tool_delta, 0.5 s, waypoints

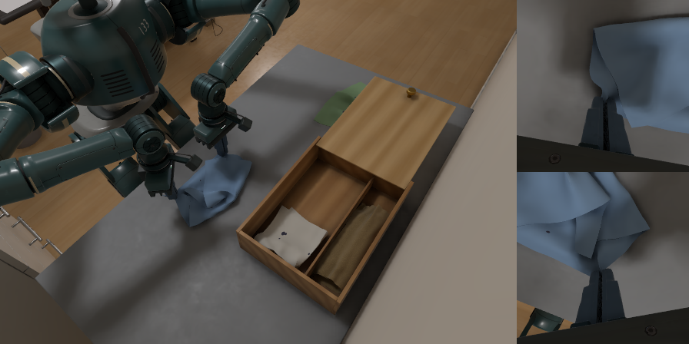R -250 680 447, -1 100 0, 8 1 -100, 2. L -141 701 592, 0 100 1, -61 0 -79, 3. Base. Camera 739, -5 80 59, 100 6 0

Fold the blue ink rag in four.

R510501455500500505499 L508494450500500501501 B500500500
